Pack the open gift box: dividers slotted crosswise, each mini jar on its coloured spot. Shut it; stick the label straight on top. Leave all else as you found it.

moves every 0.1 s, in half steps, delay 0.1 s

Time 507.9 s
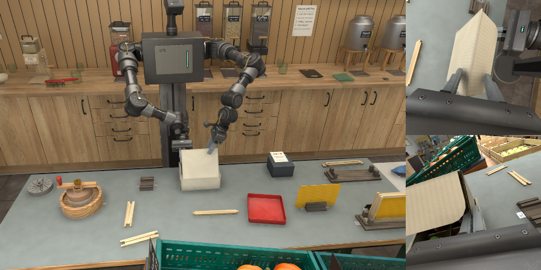C530 R481733571507541409400504494002e420667606 L514716576458591495489501599050e570619627

hold
hold
R500500500500500500500
R502504504
R502512520
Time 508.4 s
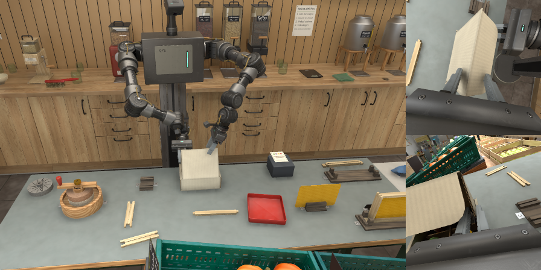C530 R480732571506540409400503494014e419667606 L514716576458591495489501599050e570619627

R498522540
R485528547
R469526541
R441518526
R424512512 L500506496
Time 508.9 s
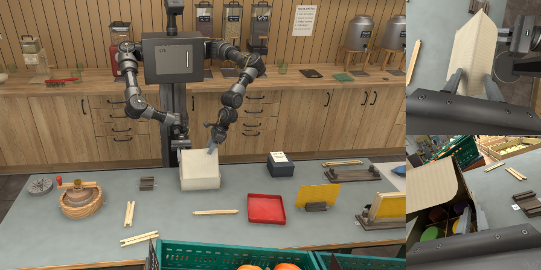C530 R477737579506541409400503494014e416672608 L514716576458591495489501599050e570619627

R432508500506492501500 L500514496496498500500
R458504497512482501500 L500522496492498499500
R483500494518474504500 L502528504484500498500
R491498495519468506500 L503528512478500498500
R491498491521466508500 L502530518474500497500
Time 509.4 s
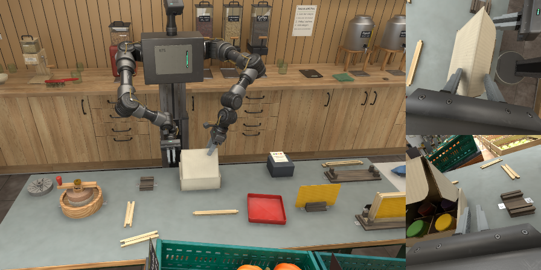C530 R465738579517547414402503482014e410659600 L513719576459591489489507599050e573621628

R487500491523468511526e552364464 L502528518474498497500
R487502492521472510500e489406471 L502526514478498498500
R489498493517476508500e418460477 L503520510482498498500
R491494491513480506500e403490485 L501518508484498496500
R493492487511478505500e425484490 L499520510482498496500
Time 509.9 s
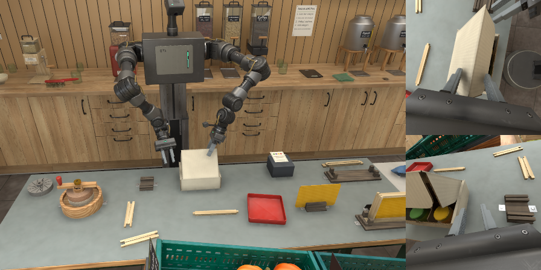C530 R463738578532561428408500460040e406641593 L513724580460588473490525596050e578626632

R497492490513470508500e447470492 L501522512478500498500e526538521
R497492488515466510500e453458491 L500526514474500499500e531554530
R495490487515462512500e454456493 L502528514474500499500
R494490485515462512500e450464496 L501530512472498497500
R494490485515462514500e452470499 L501530510472498497500
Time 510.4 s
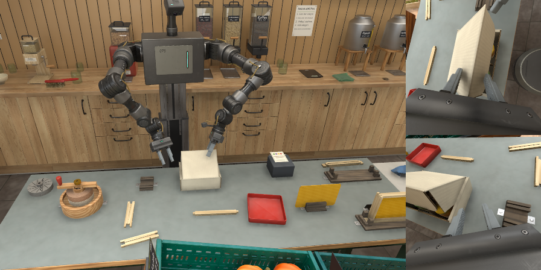C530 R462736575543571444421499438040e394633591 L513729583462582457490542590050e584635638

R496490483513462513500e456476501 L501530510474498497500
R498490486513462513500e468476500 L501528508478500500500
R500490484511462513500e474480501 L503522506
R500488484509462513500e478486502 L503516506500498500500
R500488482507462513500e482490502 L502508504512498499500
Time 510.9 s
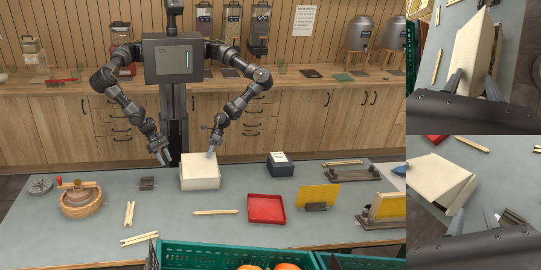C530 R461734572548581466444498417040e386627591 L512734585463574444491557582051e586643642

R502490484507460513500e490492501 L501506506516498500500
R504488484505460513500e498492500 L501504506518498502500
R506486485503460510500e506490499 L501506510518500502500
R506486483503460510500e508496499 L501506512518500502500
R504486484503460510500e510498499 L502510516518500500500
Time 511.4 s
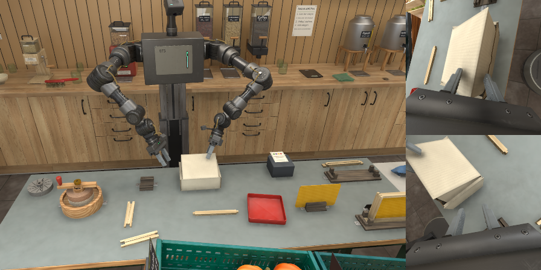C530 R462731568548586484474497404040e386626591 L512735587463580453490546588050e584640639

R504486484501460510500e516500498 L500514518518498502500
R502484484501460510500e523498496 L498518518516500502500
R502488484499464508500e520500498 L498528520516500502500
R502490486499472506500e520498498 L498536516514500502500
R499494492500482504500e512500499 L499538512510500501500
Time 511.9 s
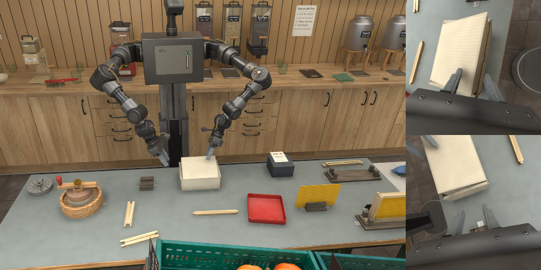C530 R462728564544590500505497400040e390626591 L512739591462585464489535593050e582641638

R500496496500490502500e508498501 L499532508
L499522506
L500512504
R500498500
hold
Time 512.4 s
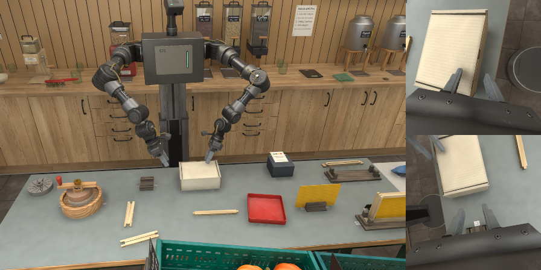C530 R462727563543590502512497401040e391625591 L512745592461586466489532594050e581644638

hold
L500480500
L502460500502498500500
L508456501502492502500
L518472504503486506500
L529488509505476511500
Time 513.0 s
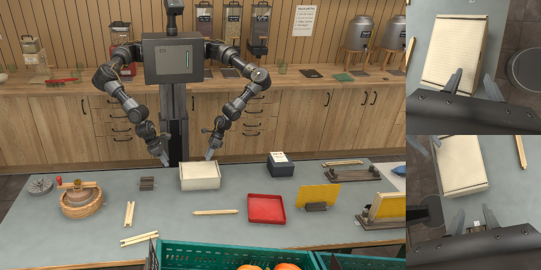C530 R462727563543590502512497401040e391625591 L513739592462586466486531594050e584640639

L539494510507468513500
L545498515508462515500
L547498513508460517496
L545498513506462517500
L545498513506462517500
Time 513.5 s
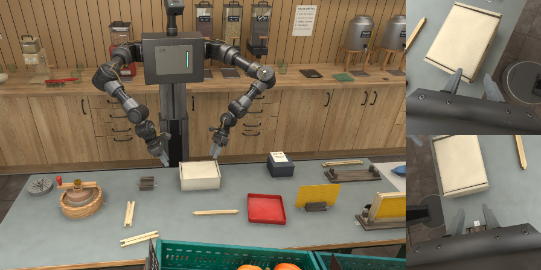C530 R462727563543590502512497401040e391625591 L522738595462584460458523588046e593642649

L547500515506462517500
L547500513506462519500
L547500515506462519500
L547500513506462519500
L545500515506462519500e527506545
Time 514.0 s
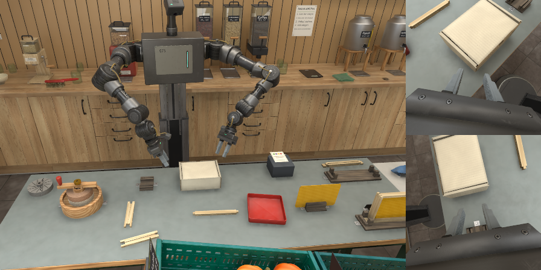C530 R462727563543590502512497401040e391625591 L533738598464580453431510571046e602645661

L547500513504464519500e527502545
L547500513504464519500
L547500513504464519500
L547500513504462521500
L547502515504464521500
